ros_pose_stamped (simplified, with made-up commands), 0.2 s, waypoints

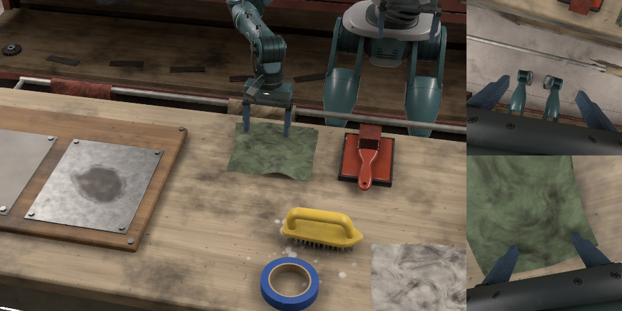R 613 -279 876, 17 0 -99, -3 -100 -1, 88. L 416 25 1058, 0 0 -100, 0 -100 0, 110. Camera 1872 -55 1902, -73 -18 -66, -22 98 -2
right_pose: {position: {x: 0.6133, y: -0.2795, z: 0.8763}, orientation: {x: -0.996, y: 0.016, z: -0.085, w: 0.001}}
right_gripper: {position: 0.0885}
left_pose: {position: {x: 0.4156, y: 0.0247, z: 1.0577}, orientation: {x: 1.000, y: 0.001, z: 0.001, w: 0.000}}
left_gripper: {position: 0.1100}

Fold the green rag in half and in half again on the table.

right_pose: {position: {x: 0.6115, y: -0.2717, z: 0.8783}, orientation: {x: -0.996, y: 0.020, z: -0.082, w: 0.007}}
right_gripper: {position: 0.0883}
left_pose: {position: {x: 0.4162, y: 0.0244, z: 1.0575}, orientation: {x: 1.000, y: 0.001, z: 0.001, w: 0.000}}
